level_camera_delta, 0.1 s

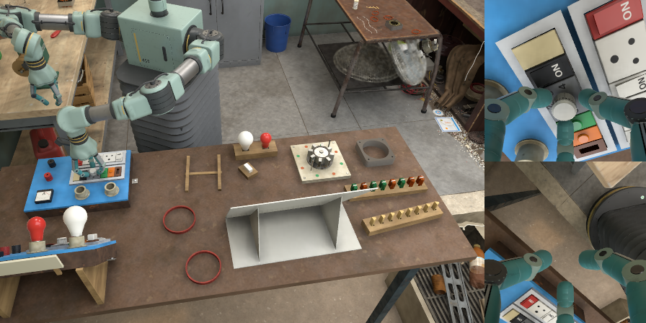R -708 903 1154, 0 100 0, 89 0 45, 32, tips 0 -24 147, 21 12 146, -21 12 146. L -527 1021 907, 1 100 0, -26 0 97, 31, tips 0 24 146, 20 -12 146, -20 -12 146. Base. Camera 1903, 0 73 68, 100 -1 0

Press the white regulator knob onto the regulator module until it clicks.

Rt500499500i500499500m500501500 L500492500500500500502i500500500m500500500 B500500500
